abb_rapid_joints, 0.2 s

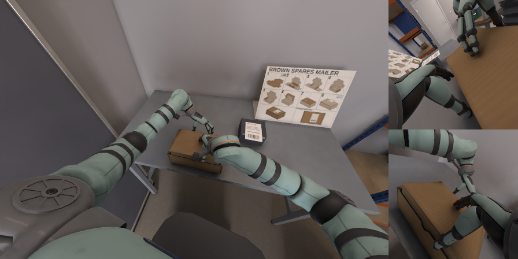R joints 57 14 -60 107 52 -92 95, 405 132 99, -6 27 -96, 91 42 6, 81, tips 13 -10 103, 18 89 104, 3 89 106. L joints 49 31 -18 63 121 -112 -23, 525 175 55, -23 -13 -96, -13 99 -10, 80, tips 13 7 104, 18 -86 105, 4 -86 105. Torso joints 264. Base. Head 22 43. Camera 124 33 569, 60 28 -75, 38 -93 -4
T_ROB_R: MoveAbsJ [57.4,14.3,-59.9,106.6,52.3,-92.3,95.2], vmax, fine, tool0;
T_ROB_R: g_MoveTo 80.6;
T_ROB_R: Set_thumb [13.0,-10.4,103.0];
T_ROB_R: Set_index [17.5,89.3,103.9];
T_ROB_R: Set_middle [3.1,88.7,105.7];
T_ROB_L: MoveAbsJ [49.0,30.8,-18.5,63.3,120.6,-111.7,-23.2], vmax, fine, tool0;
T_ROB_L: g_MoveTo 79.9;
T_ROB_L: Set_thumb [13.2,6.8,104.4];
T_ROB_L: Set_index [18.1,-85.7,105.4];
T_ROB_L: Set_middle [3.5,-85.7,105.3];
Set_torso [263.9];
Set_base [0.0,0.0,0.0];
Set_head [22.2,43.0];

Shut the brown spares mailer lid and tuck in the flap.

T_ROB_R: MoveAbsJ [57.4,14.2,-59.9,106.3,52.8,-92.3,95.2], vmax, fine, tool0;
T_ROB_R: Set_thumb [12.8,-10.5,103.0];
T_ROB_R: Set_index [17.5,89.4,103.9];
T_ROB_R: Set_middle [3.3,85.5,106.2];
T_ROB_L: MoveAbsJ [49.0,30.8,-18.4,63.2,120.6,-111.7,-23.2], vmax, fine, tool0;
T_ROB_L: g_MoveTo 80.4;
T_ROB_L: Set_thumb [13.3,7.0,105.0];
T_ROB_L: Set_index [18.1,-85.6,105.4];
T_ROB_L: Set_middle [3.6,-85.3,105.2];
Set_base [-0.1,0.0,0.0];
